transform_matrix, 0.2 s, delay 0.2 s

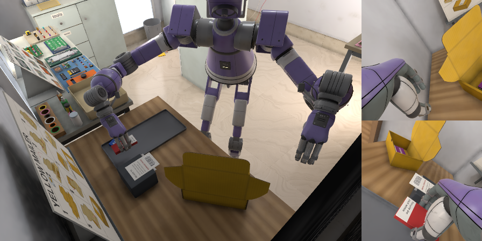R 571 -311 96, 5 7 -100, 58 81 8, 45, tips 15 16 124, 21 76 125, 4 76 125, -12 75 122. L 570 334 248, 20 -5 -98, -96 21 -20, 30, tips 15 -24 124, 21 -70 125, 4 -69 125, -13 -70 121. Base. Camera 1105 178 883, -65 -27 -71, -31 95 -8
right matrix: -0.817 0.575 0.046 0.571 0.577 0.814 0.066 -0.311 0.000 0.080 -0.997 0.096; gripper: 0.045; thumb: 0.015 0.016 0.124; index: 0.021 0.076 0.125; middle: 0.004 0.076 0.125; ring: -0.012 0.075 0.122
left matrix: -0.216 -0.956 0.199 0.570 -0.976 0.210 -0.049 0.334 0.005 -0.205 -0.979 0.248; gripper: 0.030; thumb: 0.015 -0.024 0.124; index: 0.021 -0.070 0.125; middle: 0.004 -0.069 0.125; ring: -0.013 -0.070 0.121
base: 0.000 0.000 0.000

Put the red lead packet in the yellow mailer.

right matrix: -0.648 0.753 0.115 0.573 0.761 0.643 0.081 -0.244 -0.013 0.140 -0.990 0.120; gripper: 0.031; thumb: 0.015 0.027 0.123; index: 0.021 0.070 0.124; middle: 0.005 0.073 0.125; ring: -0.012 0.073 0.122
left thumb: 0.015 -0.025 0.124
